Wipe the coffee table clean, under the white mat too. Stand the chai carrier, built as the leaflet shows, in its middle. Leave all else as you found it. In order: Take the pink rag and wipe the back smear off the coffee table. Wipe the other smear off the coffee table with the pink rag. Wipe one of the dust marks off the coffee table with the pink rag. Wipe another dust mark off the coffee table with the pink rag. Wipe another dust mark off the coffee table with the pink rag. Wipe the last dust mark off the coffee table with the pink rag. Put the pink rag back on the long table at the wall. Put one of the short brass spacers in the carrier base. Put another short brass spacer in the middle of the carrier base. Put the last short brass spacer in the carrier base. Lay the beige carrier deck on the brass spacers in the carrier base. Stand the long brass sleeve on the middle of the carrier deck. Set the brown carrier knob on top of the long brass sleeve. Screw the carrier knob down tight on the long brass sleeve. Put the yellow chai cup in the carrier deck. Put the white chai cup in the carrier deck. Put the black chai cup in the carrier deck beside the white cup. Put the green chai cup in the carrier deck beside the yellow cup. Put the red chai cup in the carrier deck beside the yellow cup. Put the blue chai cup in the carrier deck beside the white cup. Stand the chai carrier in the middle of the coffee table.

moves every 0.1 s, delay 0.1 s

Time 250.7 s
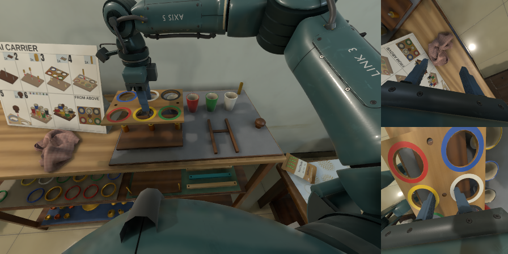C546 R464571345500600500495500600041e536513323 L383549313503599514427511432070e365532242 E486546

R500510501
R501514500
R500521500
R500526500
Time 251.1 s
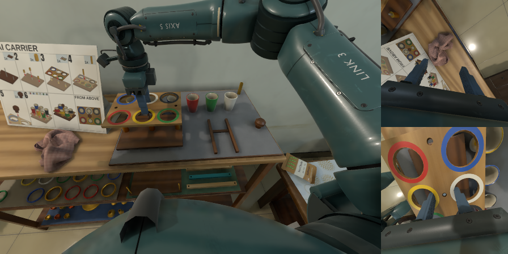C546 R464576346499600501495499600041e535515324 L383549313503599514427511432070e365532242 E486546

R500529500
R500522500
R500515499
R500510500
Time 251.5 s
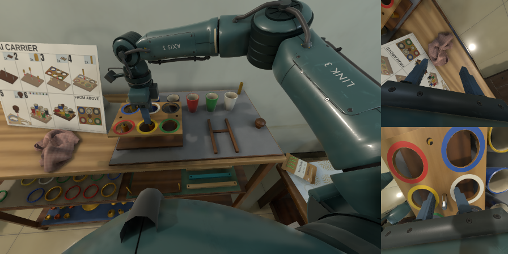C546 R463587346499600500495500600041e535521326 L383549313503599514427511432070e365532242 E486546

R500511500
R500512500
R500507500
R500502500
